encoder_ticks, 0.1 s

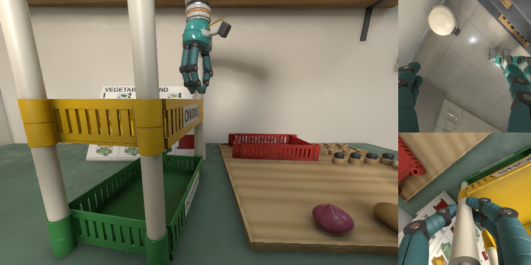R joints 116 73 -89 85 -69 95 107, 514 -294 1102, 0 0 -100, -33 94 0, 12, tips 0 -18 145, 12 10 146, -12 13 146. L joints 99 134 -73 115 -66 101 -84, 234 522 1117, 0 0 -100, 0 -100 0, 126, tips 0 75 145, 12 -74 147, -12 -74 147. Torso joints 466. Base. Head -36 12. Camera 183 -55 1068, 79 -57 -21, -59 -81 0
3373,2878,1041,3016,1262,3124,3263,12,0,-18,145,12,10,146,-12,13,146,3178,3577,1214,3358,1302,3197,1093,126,0,75,145,12,-74,147,-12,-74,147,466,0,0,2048,1638,2184

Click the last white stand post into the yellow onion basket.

3369,2877,1040,3017,1261,3120,3263,16,0,-21,145,12,12,146,-12,15,146,3178,3576,1213,3357,1301,3197,1093,126,0,75,145,12,-74,147,-12,-74,147,466,0,0,2048,1638,2184
